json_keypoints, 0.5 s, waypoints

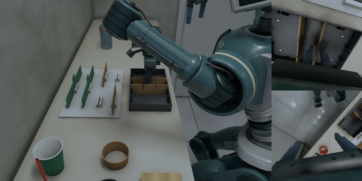R 360 -210 252, 0 0 -100, 0 100 0, 110. L 390 84 43, 0 0 -100, 65 -76 0, 24. Base. Camera -107 754 573, 53 -62 -58, -76 -66 1
{"right": {"points": [359.8, -210.1, 371.5, 359.7, -275.1, 251.5, 359.8, -145.1, 251.6]}, "left": {"points": [390.2, 84.2, 162.8, 404.8, 67.7, 42.8, 375.9, 101.1, 42.8]}, "base": [0.0, 0.0, 0.000]}

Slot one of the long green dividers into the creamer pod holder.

{"right": {"points": [359.6, -210.1, 371.5, 359.6, -275.1, 251.5, 359.7, -145.1, 251.5]}, "left": {"points": [416.0, 111.6, 238.3, 424.0, 90.8, 118.3, 407.3, 131.8, 118.3]}, "base": [-0.1, 0.0, 0.000]}
